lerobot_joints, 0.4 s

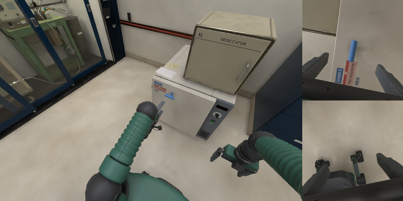R joints -7 12 -4 120 1 48 3, 414 -175 671, 0 0 -100, 0 -100 0, 110. L joints 5 75 -10 107 -8 -94 -84, 650 283 559, 100 -1 1, 1 5 -100, 110. Torso joints 318. Base. Head 32 48. Camera 100 42 1303, 57 35 -74, 53 -85 0
{"right_j1.pos": -7.5, "right_j2.pos": 12.1, "right_j3.pos": -4.2, "right_j4.pos": 119.9, "right_j5.pos": 1.2, "right_j6.pos": 48.0, "right_j7.pos": 2.6, "right_grip.pos": 100, "left_j1.pos": 4.8, "left_j2.pos": 74.9, "left_j3.pos": -10.0, "left_j4.pos": 106.8, "left_j5.pos": -7.7, "left_j6.pos": -93.5, "left_j7.pos": -83.6, "left_grip.pos": 100, "t1.pos": 317.6, "forward.pos": 0.0, "left.pos": 0.0, "turn_left.pos": 0.0, "pan.pos": 31.7, "tilt.pos": 48.0}

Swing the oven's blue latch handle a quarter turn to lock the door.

{"done": true}
